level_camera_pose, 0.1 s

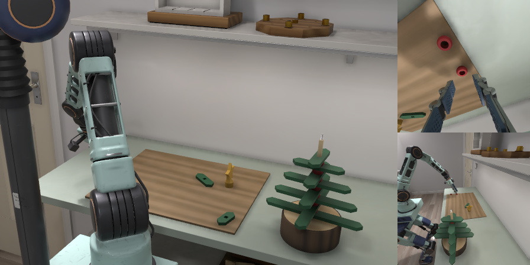R -269 681 1379, 29 88 38, -79 0 61, 44. Base. Camera 746, 1 38 93, 100 -2 0
R433670595529588538421500561044 B500500500

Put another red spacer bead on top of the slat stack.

R433672595529588538421499561044
